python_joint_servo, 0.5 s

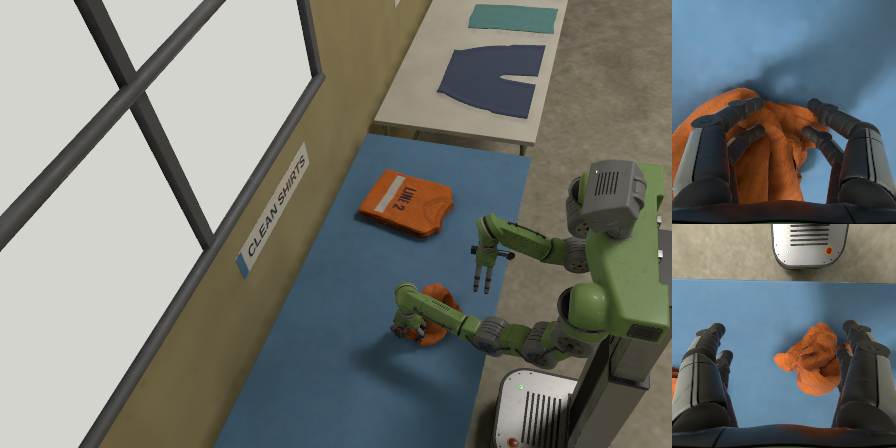R joints -8 -59 96 81 105 165 23, 353 -162 1018, 0 0 -100, 0 100 0, 126, tips 18 -74 147, 18 74 147, -18 74 147, -18 -74 147. L joints -17 23 24 47 142 116 -22, 580 46 848, 0 0 -100, 100 0 0, 47, tips 18 33 146, 18 -30 146, -18 -31 146, -18 31 146. Torso joints 769. Base. Camera 280 1030 2710, 30 -58 -76, -94 -31 -13
right.servo_j([-0.133, -1.025, 1.680, 1.413, 1.836, 2.872, 0.397])
right.gripper.move(0.126)
right.move_thumb(0.018, -0.074, 0.147)
right.move_index(0.018, 0.074, 0.147)
right.move_middle(-0.018, 0.074, 0.147)
right.move_ring(-0.018, -0.074, 0.147)
left.servo_j([-0.295, 0.407, 0.417, 0.822, 2.470, 2.019, -0.377])
left.gripper.move(0.047)
left.move_thumb(0.018, 0.033, 0.146)
left.move_index(0.018, -0.030, 0.146)
left.move_middle(-0.018, -0.031, 0.146)
left.move_ring(-0.018, 0.031, 0.146)
torso.move(0.769)
base.move(0.000, 0.000, 0.000)

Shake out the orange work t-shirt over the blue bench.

right.servo_j([-0.132, -1.022, 1.681, 1.408, 1.836, 2.872, 0.397])
left.servo_j([-0.297, 0.413, 0.398, 0.817, 2.485, 1.989, -0.358])
left.gripper.move(0.052)
left.move_thumb(0.018, 0.033, 0.147)
left.move_index(0.018, -0.035, 0.147)
left.move_middle(-0.018, -0.035, 0.147)
left.move_ring(-0.018, 0.033, 0.147)
